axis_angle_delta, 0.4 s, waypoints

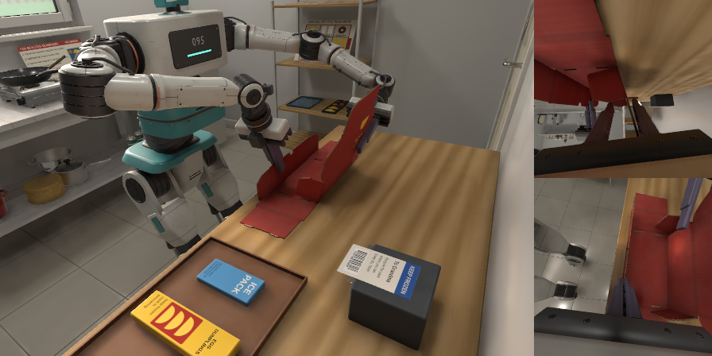R 445 -64 57, 3 42 -91, 100 0 4, 2. L 589 92 86, -4 -91 -42, 99 0 -10, 43. Base. Camera 867 -748 480, -49 72 -50, 84 54 -5

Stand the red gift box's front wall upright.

right position: 0.0 0.0 0.0; rotation: -0.05 0.71 -0.71 0.1; gripper: 0.0
left position: 0.0 0.3 0.1; rotation: 0.43 0.32 -0.84 0.1; gripper: 5.0
base: 0.0 0.0 0.0
